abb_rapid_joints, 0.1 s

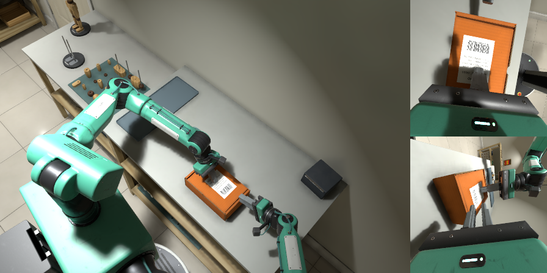R joints 61 47 -91 90 -29 47 -11, 545 -98 119, -13 93 -35, -4 34 94, 14. L joints 67 37 -92 107 73 -56 -13, 520 48 87, 5 -42 -91, -99 -12 0, 0. Torso joints 715. Base. Camera 88 -427 1380, 35 43 -83, 79 -62 0
T_ROB_R: MoveAbsJ [61.4,46.8,-91.2,89.6,-28.6,47.5,-11.0], vmax, fine, tool0;
T_ROB_R: g_MoveTo 14.3;
T_ROB_L: MoveAbsJ [66.8,37.1,-91.5,106.8,73.0,-56.2,-13.2], vmax, fine, tool0;
T_ROB_L: g_MoveTo 0.0;
Set_torso [714.8];
Set_base [0.0,0.0,0.0];

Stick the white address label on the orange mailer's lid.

T_ROB_R: MoveAbsJ [62.4,50.7,-90.1,89.6,-27.8,51.8,-11.3], vmax, fine, tool0;
T_ROB_R: g_MoveTo 54.3;
T_ROB_L: MoveAbsJ [68.0,36.0,-91.6,107.2,73.3,-57.2,-11.6], vmax, fine, tool0;
T_ROB_L: g_MoveTo 0.6;
Set_torso [715.9];
